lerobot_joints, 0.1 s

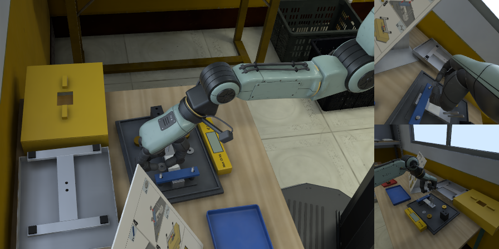R joints -29 9 90 -2 -62 2, 569 290 85, 1 -1 -100, 88 47 0, 6, tips 22 37 129, 24 71 131, 8 53 78, -13 50 69. Torso joints 779. Base. Camera 444 925 951, 8 -67 -74, -98 -20 8
{"j1.pos": -29.3, "j2.pos": 9.2, "j3.pos": 90.0, "j4.pos": -1.7, "j5.pos": -62.3, "j6.pos": 1.5, "grip.pos": 6, "thumb_x.pos": 22.1, "thumb_y.pos": 36.8, "thumb_z.pos": 128.9, "index_x.pos": 24.4, "index_y.pos": 71.3, "index_z.pos": 130.7, "middle_x.pos": 8.1, "middle_y.pos": 53.4, "middle_z.pos": 78.1, "ring_x.pos": -13.3, "ring_y.pos": 50.1, "ring_z.pos": 69.4, "t1.pos": 778.9, "forward.pos": 0.0, "left.pos": 0.0, "turn_left.pos": 0.0}

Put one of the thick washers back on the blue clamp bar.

{"j1.pos": -29.3, "j2.pos": 9.1, "j3.pos": 88.0, "j4.pos": -1.5, "j5.pos": -60.0, "j6.pos": 1.7, "grip.pos": 0, "thumb_x.pos": 22.4, "thumb_y.pos": 41.6, "thumb_z.pos": 126.9, "index_x.pos": 25.1, "index_y.pos": 67.3, "index_z.pos": 128.7, "middle_x.pos": 8.1, "middle_y.pos": 52.9, "middle_z.pos": 78.6, "ring_x.pos": -13.2, "ring_y.pos": 50.2, "ring_z.pos": 69.3, "t1.pos": 778.9, "forward.pos": 0.0, "left.pos": 0.0, "turn_left.pos": 0.0}
